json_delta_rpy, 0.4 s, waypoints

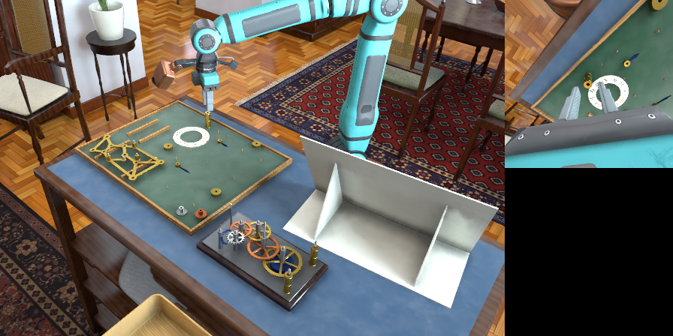R 437 -358 99, 0 1 -100, 58 81 1, 33. Base. Camera 1415 454 820, -66 -43 -61, -56 83 3

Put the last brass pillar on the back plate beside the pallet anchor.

{"arm": {"position": {"x": -0.2, "y": -2.5, "z": -33.3}, "rotation": {"roll": -0.6, "pitch": -0.1, "yaw": 0.0}, "grip": 0.31}, "base": {"forward": 0.0, "left": 0.1, "turn_left": 0.0}}
